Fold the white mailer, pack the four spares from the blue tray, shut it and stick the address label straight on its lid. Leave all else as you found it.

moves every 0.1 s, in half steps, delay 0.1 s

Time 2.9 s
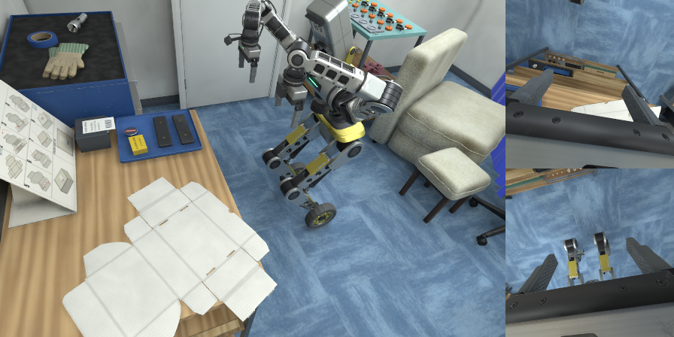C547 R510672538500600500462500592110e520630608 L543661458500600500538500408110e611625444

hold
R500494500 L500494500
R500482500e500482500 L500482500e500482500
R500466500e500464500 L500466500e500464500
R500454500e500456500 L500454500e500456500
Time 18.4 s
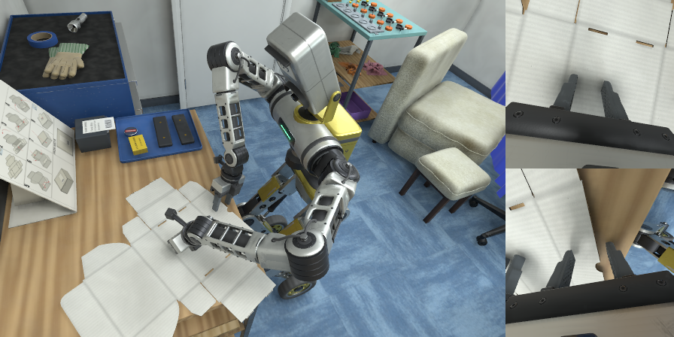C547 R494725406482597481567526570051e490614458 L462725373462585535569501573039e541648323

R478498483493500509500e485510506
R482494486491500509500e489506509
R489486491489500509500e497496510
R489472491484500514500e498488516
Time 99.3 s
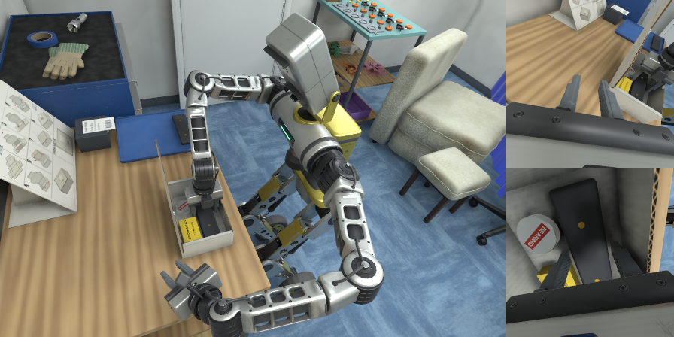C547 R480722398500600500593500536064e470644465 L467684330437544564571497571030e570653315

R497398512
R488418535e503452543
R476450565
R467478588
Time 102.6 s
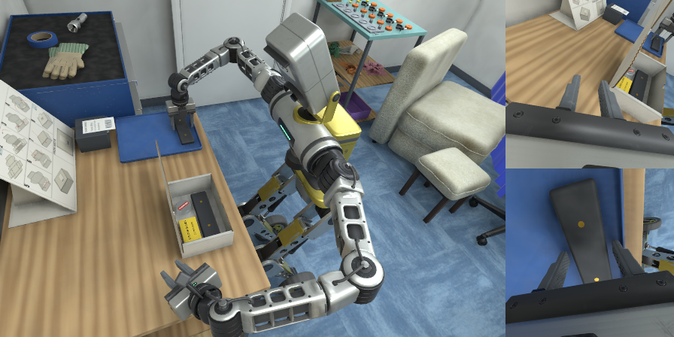C547 R446724505500600500593500537068e496655555 L467684330437544564571497571030e570653315

hold
hold
R500500500500500500460
R500500500500500500460
R500500500500500500460
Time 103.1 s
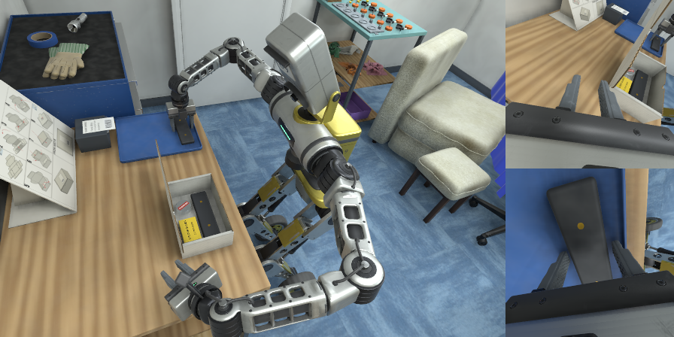C547 R446725505500600500593500537060e496656555 L467684330437544564571497571030e570653315

R500500500500500500490
R500500500500500500490
R500500500500500500490
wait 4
R500456500
R501414496
R506406472
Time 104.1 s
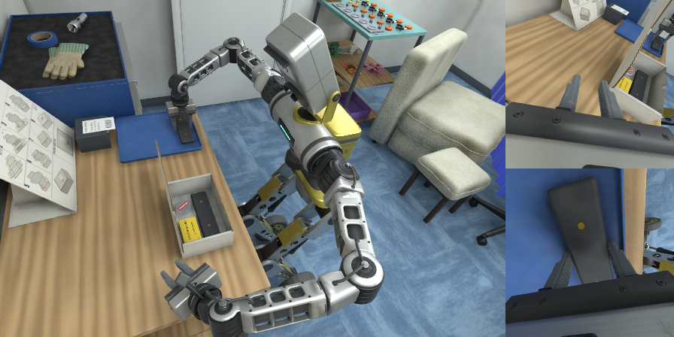C547 R446722506500600500593500537055e496655555 L467684330438544564571497571030e570653315

R513426445
R518452422
R522474408e455462458
R523486402
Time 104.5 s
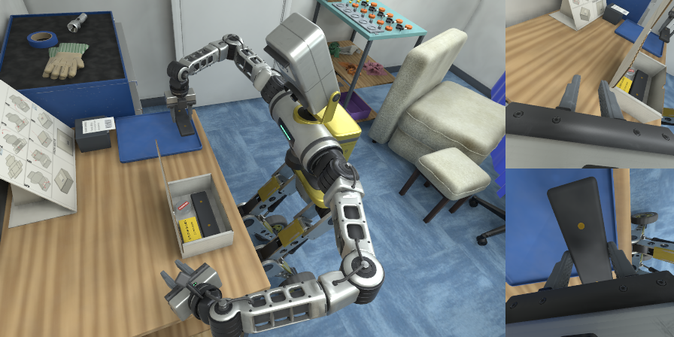C547 R448705495500600501593500537055e492651552 L467684330437544564571497571030e570653315

R523488400498502500500
R523490400
R523490400
R525490400e457466424
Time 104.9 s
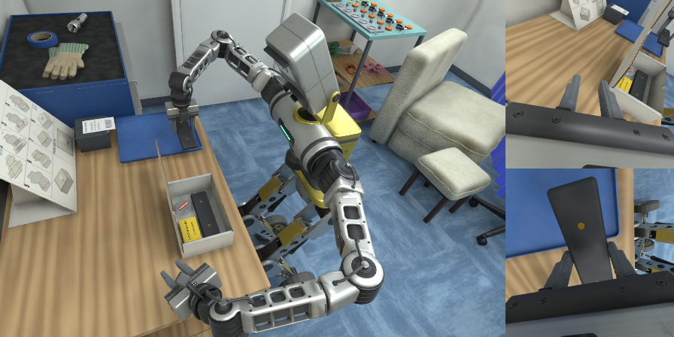C547 R453703473500600501593500536055e481643539 L467684330437544564571497571030e570653315

R529494401e462468421
R530496403e466474417
R532500403
R534500404
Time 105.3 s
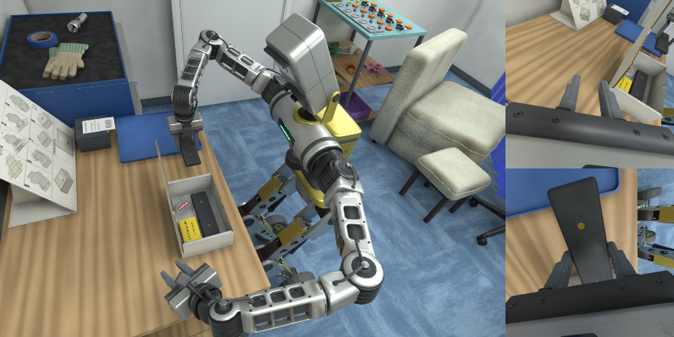C547 R460701452500600500593500536055e472636522 L467684330437544564570497571030e570653315

R536500404
R536502404
R536502404
R536502406e500492403
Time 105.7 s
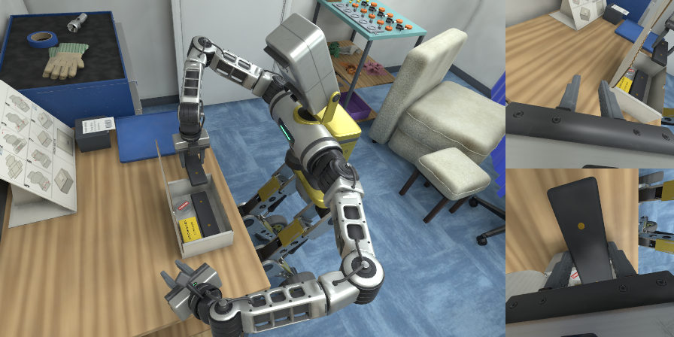C547 R468702430500600500593500536055e468634501 L467684330437544564570497571030e570653315

R536502404e506494402
R536502404e512500403
R536502410
R527502429
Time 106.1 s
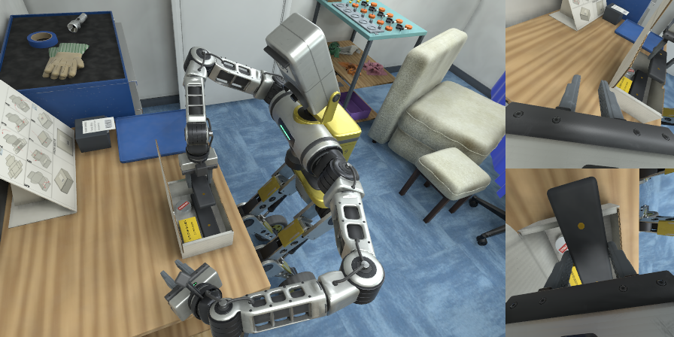C547 R476703409500600501593500536055e469633479 L467684330437544564570497571030e570653315

R518500454
R507500479
hold
R500500500
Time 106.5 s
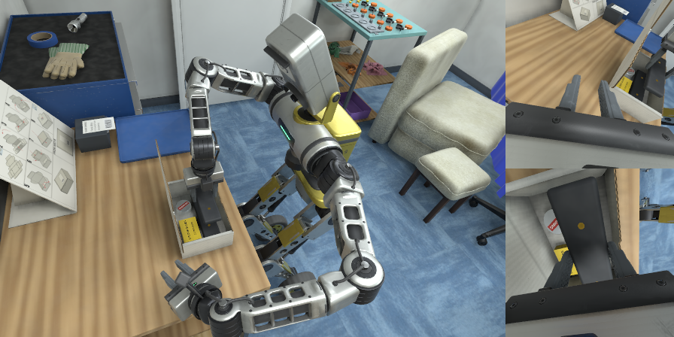C547 R480703398500600500593500536055e472635469 L467684330437544564571497571030e570653315

hold
R500504500
R500530500
R500560500
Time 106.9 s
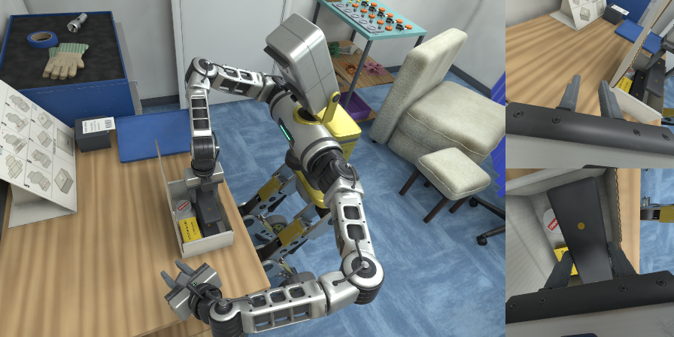C547 R480703398500600500593500536055e471635469 L467684330437544564571497571030e570653315

R500576502
R500572502
R500552500
R500532500
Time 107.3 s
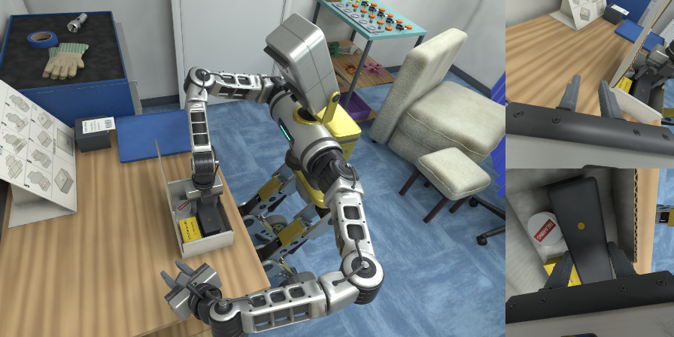C547 R480719398500600500593500536055e470642467 L467684330437544564571497571030e570653315

R500514500
hold
hold
R500510500 L494500517502508502500
R500518500 L487500537500514502510
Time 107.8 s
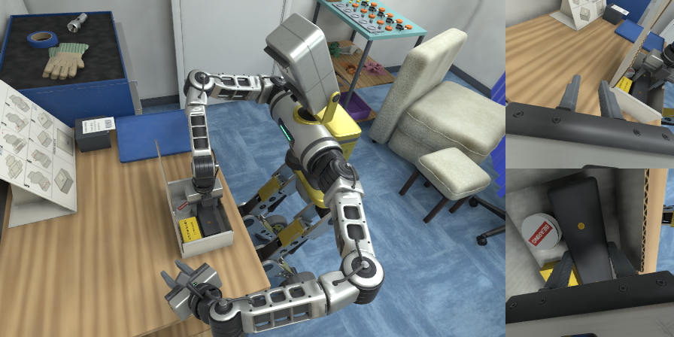C547 R480722398500600500593500536055e469644466 L467684330437544564571497571030e570653315

L481500558500510502500
L483500570500506500515
L511500560500510500500
L537498543500514502510
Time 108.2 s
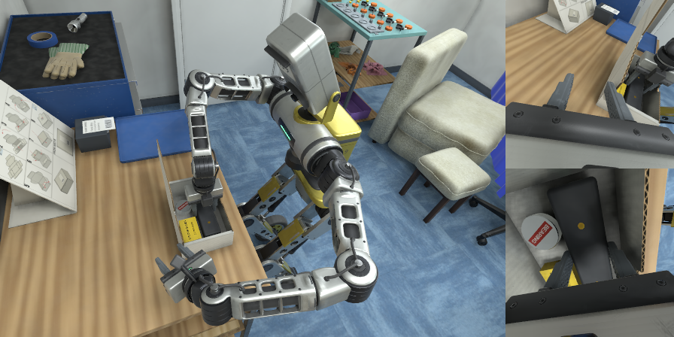C547 R480722398500600500593500536055e469645466 L464684341442543569576498565050e566653315

L537498543500520502500
R502518500 L525498554502524500500e494492501
L512498562502524500500
L502498567500524502500
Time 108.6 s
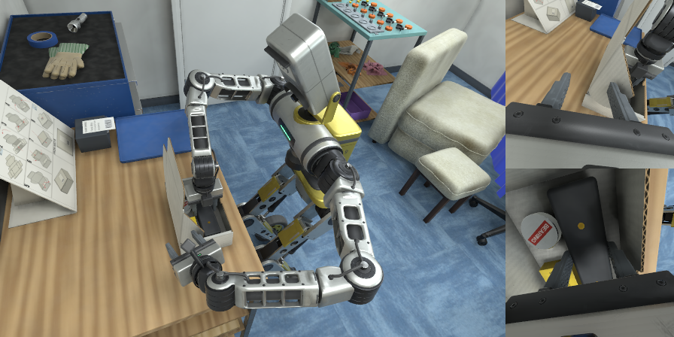C547 R480722398500600500593500536055e469645466 L471684351451543576584499555060e569653315

L488498565500522500500
L478498560502520500500
L472500547502514500500
L472502533500510500480
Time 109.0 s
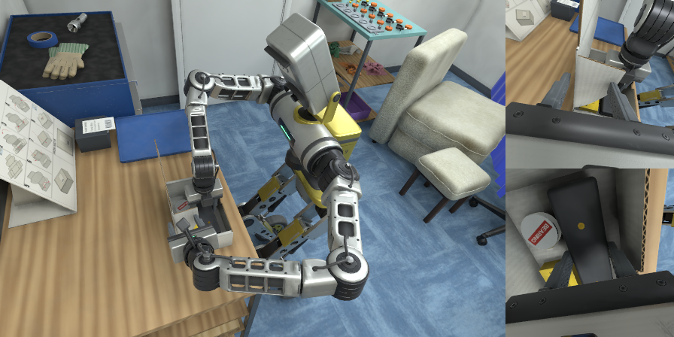C547 R480722398500600500593500536055e470645466 L469684364464543583592500540060e560652316

L477500521
L482500512500502500471
R502510502 L488500502
R502502502 L492502501
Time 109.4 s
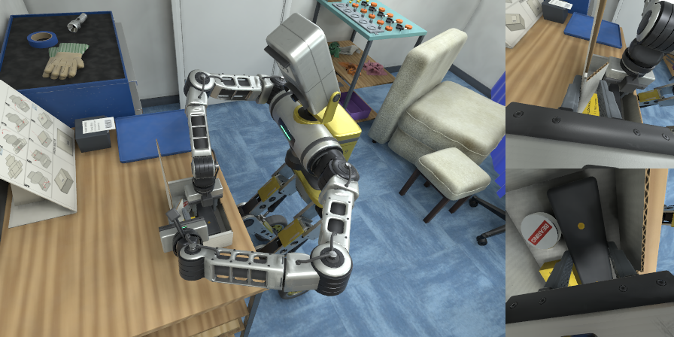C547 R480722398500600500593500536055e470645466 L464684370468543585594500535014e553652318

hold
L498500500500498500500
R500502500
R500502500500500500510 L500500500500500500493
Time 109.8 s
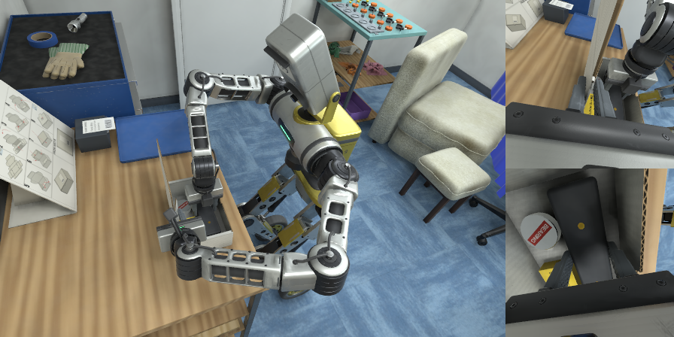C547 R480722398500600500593500536055e469644466 L463684370468542585593500536014e552652318

R500502500500500500508 L500500500500500500493
hold
hold
hold
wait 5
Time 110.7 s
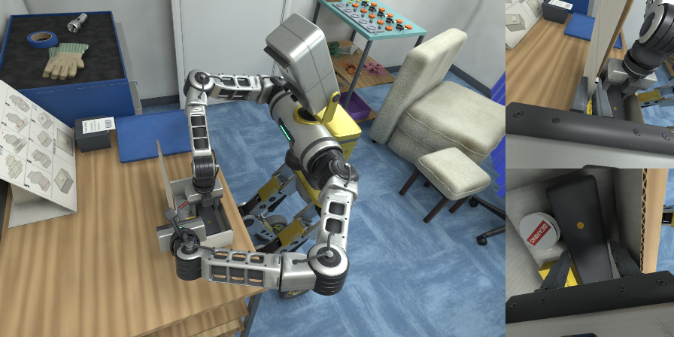C547 R480722398500600500593500536063e469644466 L463684370468543585594500535008e552652318

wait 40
R500476500
R500434500
R495410509498502500500e505450525
R489414523492502499500e500450546
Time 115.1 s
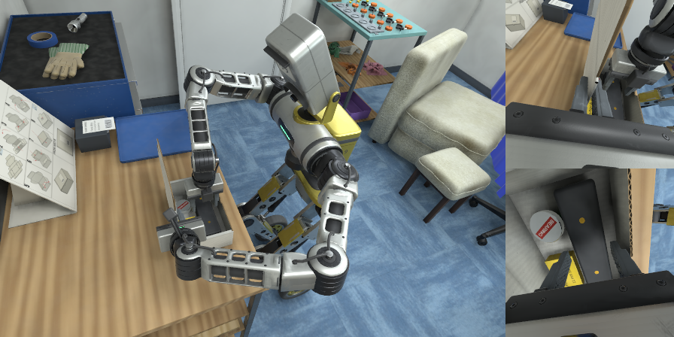C547 R480713398500600499593500536063e470641467 L463684370468542585594500535008e552652318

R479434540484504496467
R471456555474508495500
R468472562469510494500
R467478568467510494500
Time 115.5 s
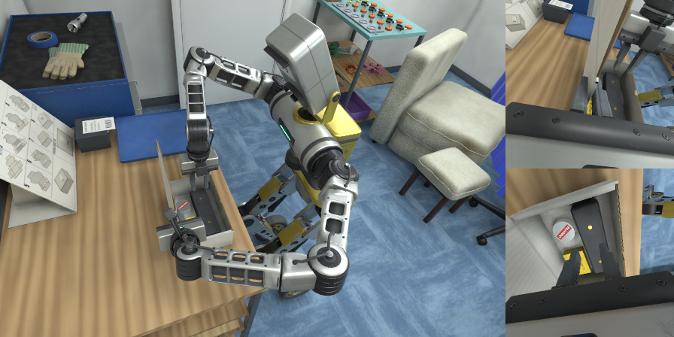C547 R475700408502599485595503532030e468634484 L463684370468542585594500535008e552652318

R463480570467510494500
R461480570467510494500
R457480567467510494500
R452480562469510494500
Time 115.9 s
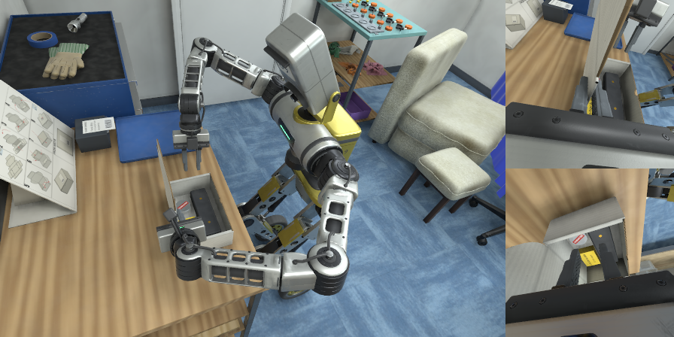C547 R467695423504591459597506523030e468640514 L463684370468542585594500535008e552652318

R446480558469510494500
R441478551467510494500
R436478544467510494500e537534561
R435478538467512494500e532526546
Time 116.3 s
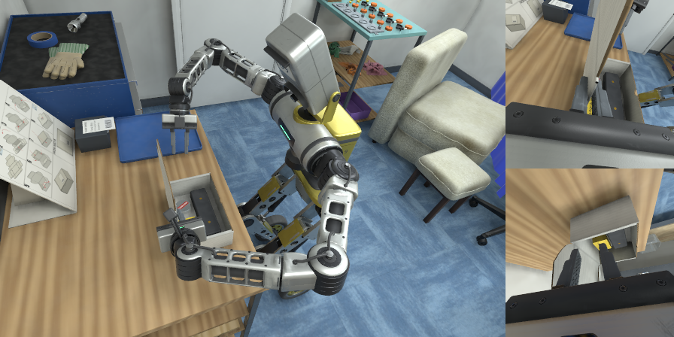C547 R455690435504578437599506514030e477649535 L463684370468542585594500535008e552652318

R434480528467512494500
R432482513467510494500
R433484491467510494500
R433486471467510494500
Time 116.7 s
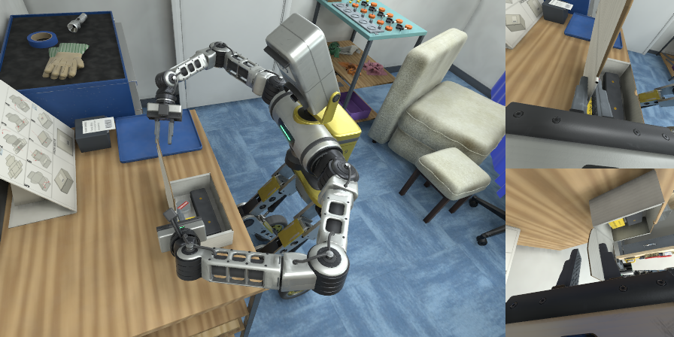C547 R440686440502559420600503505030e481655542 L463684370468542585594500535008e552652318

R442490464472510496500
R457494472480508497500
R476496483488504498500
R491498493
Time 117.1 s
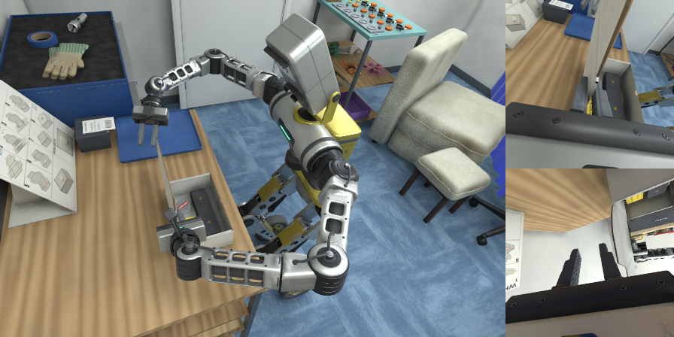C547 R429684433499544410600500499030e477661538 L463684370468542585594500535008e552652318

hold
hold
R502500488500496498500
R503502474500492498510
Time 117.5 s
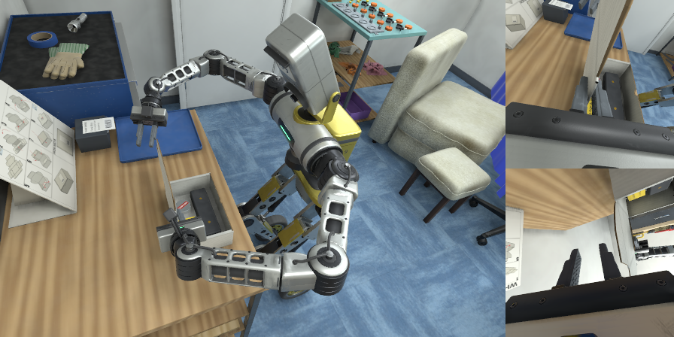C547 R428684433499543410600500498030e477661537 L463684370468542585594500535008e552652318

R516502450
R532500438500498500518e481488473
R549498462500492500500
R557500495500484500510
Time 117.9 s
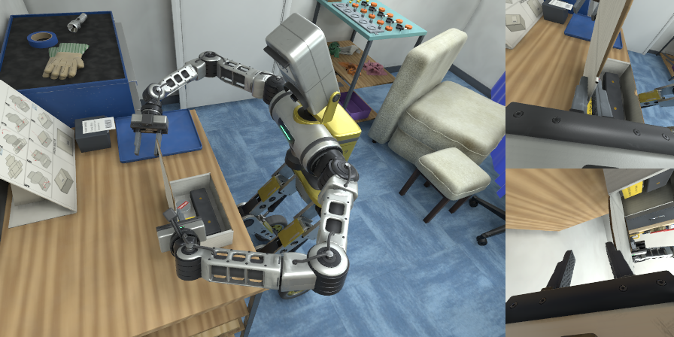C547 R432684423502543410600499502050e473661531 L463684370468542585594500535008e552652318

R557500495498480500500
R555500479500476500500
R551500460500476500500
R547500451500476500500
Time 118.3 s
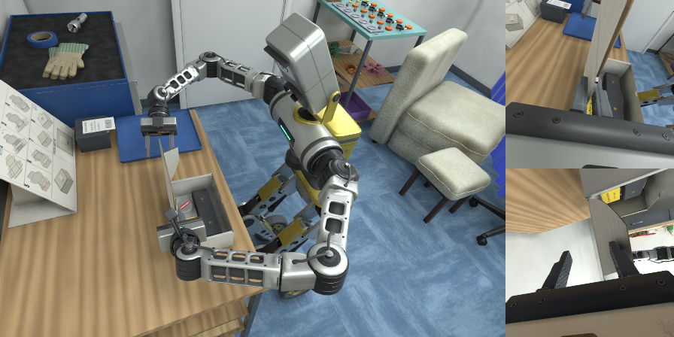C547 R443684421515543411599500516060e473661531 L464684370470543585594500534009e552652318

R535500444500478500500
R523500443500480500500
R511500447500486500500
R504500456500490500480
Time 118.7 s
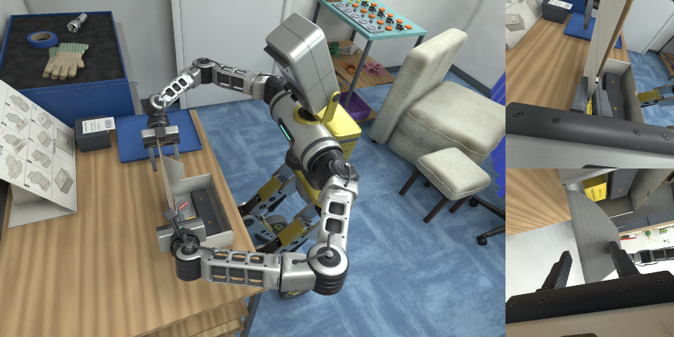C547 R451684408530543415594500533060e468662521 L463684369469542585594500535008e552652318

R498500469
R494500481498500500472
R495500489
R499500494
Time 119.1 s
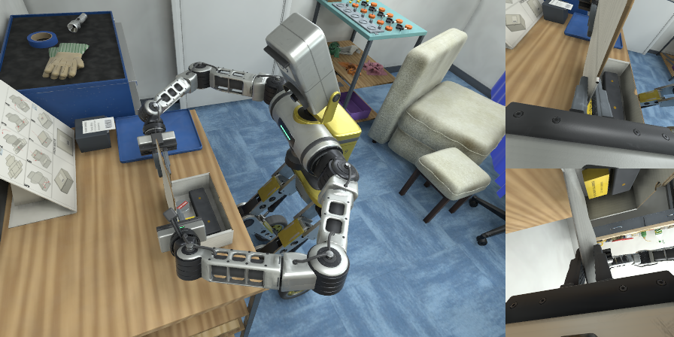C547 R451684402533542416593500536015e465663513 L463684370468542585594500535008e552652318

R499500496500500500497
Re500492500
hold
R498500500500502500497
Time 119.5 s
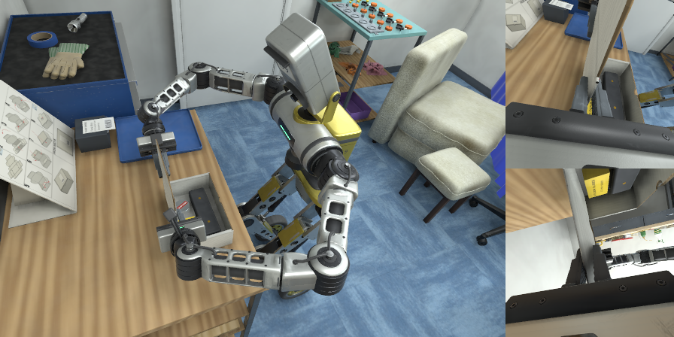C547 R450684402533542416593500537012e465663512 L463684370468542585594500535008e552652318

R500500500500502500497
hold
hold
R498500500
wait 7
R500500502500502500531
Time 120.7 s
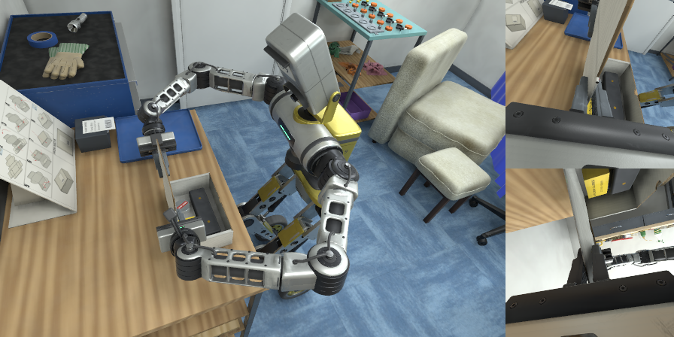C547 R450684402533542416593500537010e465662512 L463684370468542585594500535008e552652318

R501500506
R502500512500500500529
R503500523
R504500533500500500504
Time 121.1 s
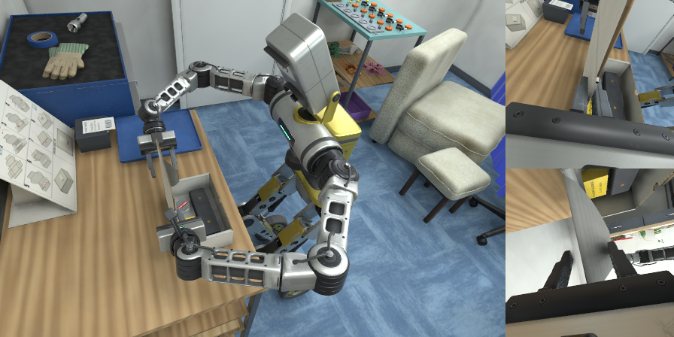C547 R451684404533542416593500537056e465662514 L463684370468542585594500535008e552652318

R496500546
R487500557500500500506
R474502565
R466502564
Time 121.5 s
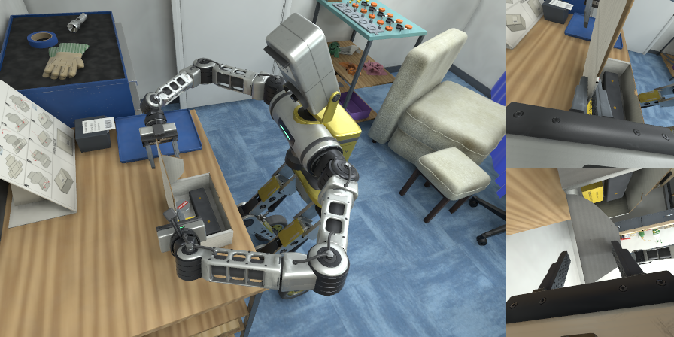C547 R449684415533542416593500536066e468663521 L463684370468542585594500535008e552652318

R477500539
R493498511
R500500500
hold
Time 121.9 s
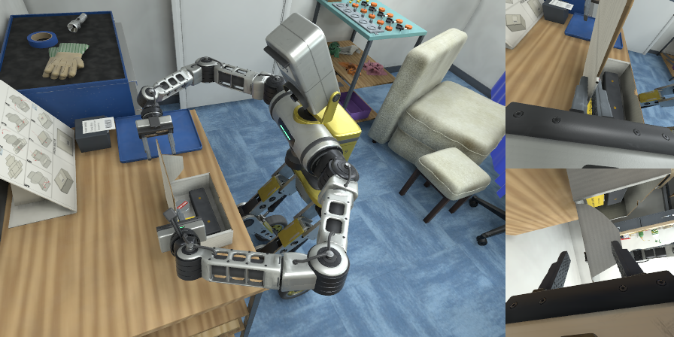C547 R445684422533542416593500536066e470664526 L463684370468542585594500535008e552652318

R502498500502502502500 L502500500500498502500
R509484507513504512500 L509500505494498513500
R516468516524506519500 L519502508491500525500
R520460519527506524500 L525504509488500529500
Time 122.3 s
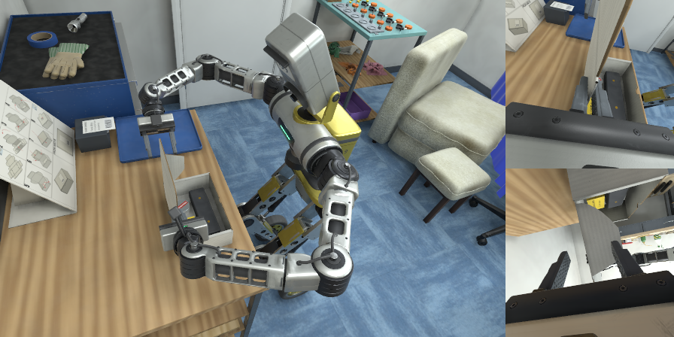C547 R446682423529549418594503535066e471661527 L465684370465542583593507536008e554652318

R518462518527508524500e513434512 L525506509488500531500
R520462517529508524500e513436508 L523508509488500531500e543506491
R520460517529508524500 L523510509488500529500
R521466513527506524500 L523512509488500529500
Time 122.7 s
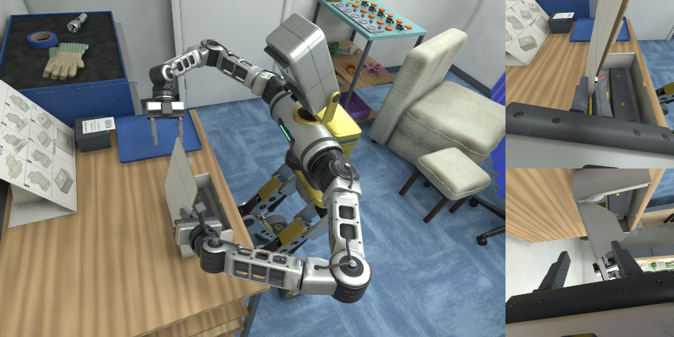C547 R450674426515567427594512531066e473648530 L469685372457541580590529534008e564654315

R522470505527506524500 L523514509488500531500
R523472497529506524500 L523516509488500531500
R523476491529508524500 L521516509488500529500
R524480483529508524500 L519518506488500529500
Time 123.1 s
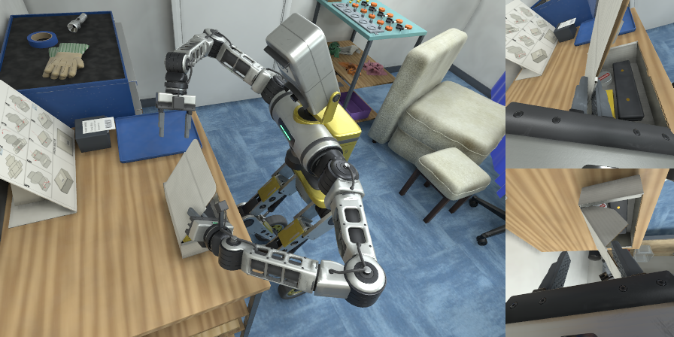C547 R455666427496584445592524530066e475637527 L475688375446537576579554530008e572657314

R525484475527508524500 L517518506491500527500
R526488467527506522500e509434433 L512512503494500517500
R527492463529506522500e512434423 L504506501
R525492463529508524500
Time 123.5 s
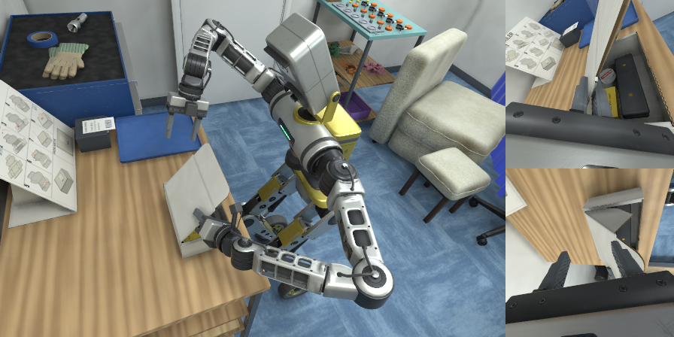C547 R461663421478591465589534531066e476624515 L478690376441532574569568526008e578660314

R527494459525508523500
R533496448520506519500
R539498434515502512500
R545504419507500505500
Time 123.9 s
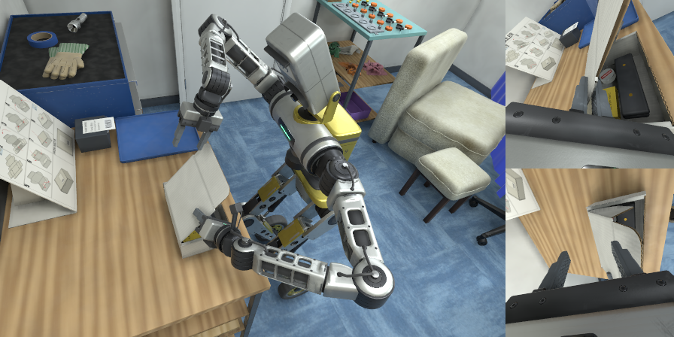C547 R468662411462591483585542533066e480612495 L478690376441532574569568526008e578660314

R549510416
R547526450
R539538493e510496485
R529546512e502498500
